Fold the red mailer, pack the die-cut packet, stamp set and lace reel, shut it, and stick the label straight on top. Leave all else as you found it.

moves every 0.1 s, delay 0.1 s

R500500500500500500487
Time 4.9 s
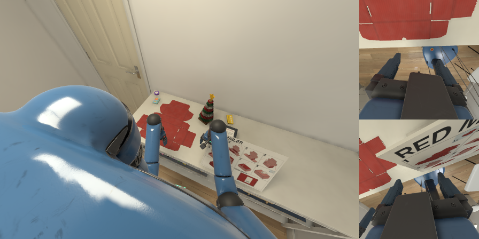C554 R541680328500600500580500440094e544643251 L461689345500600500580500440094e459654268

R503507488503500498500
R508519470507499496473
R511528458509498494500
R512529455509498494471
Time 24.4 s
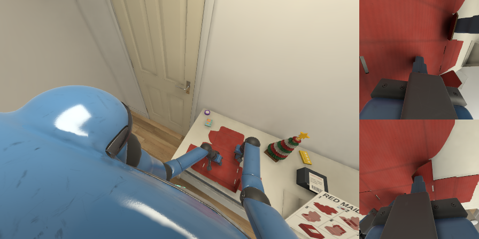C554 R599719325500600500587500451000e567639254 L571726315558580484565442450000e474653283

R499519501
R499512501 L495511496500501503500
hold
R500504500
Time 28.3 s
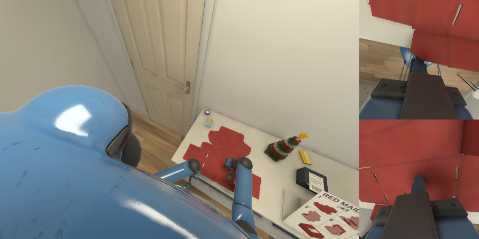C554 R579727312488597522587521455000e555652228 L515725296500600500588500452000e442652267

hold
L507500514
L514500527
L517501531
L517501531
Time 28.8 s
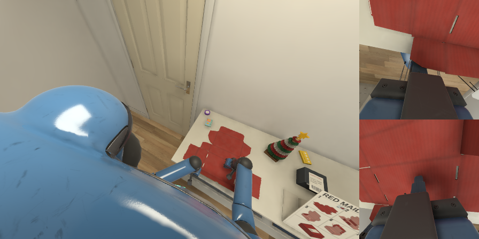C553 R579727312488597522587521455000e555652228 L518725301500600500588500452000e447653268

L516501532
L517500531
L525500526
L533499519
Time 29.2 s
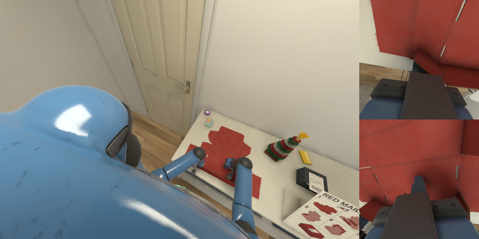C553 R579727312488597522587521455000e555652228 L524726314500600500588500452000e458654272

L537499509
L537499498
L532499489
L525499482
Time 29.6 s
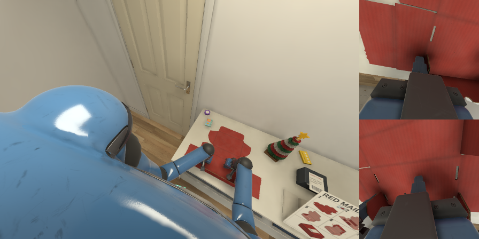C554 R579727312488597522587521455000e555652228 L539725318500600500588500452000e470654280

L517499471
L510500464
L504500475
L502500492
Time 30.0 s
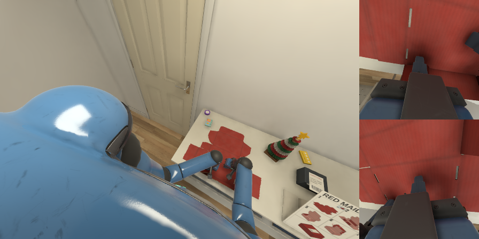C554 R579727312488597522587521455000e555652228 L546724305500600501588500452000e473653278

hold
hold
hold
L499502505
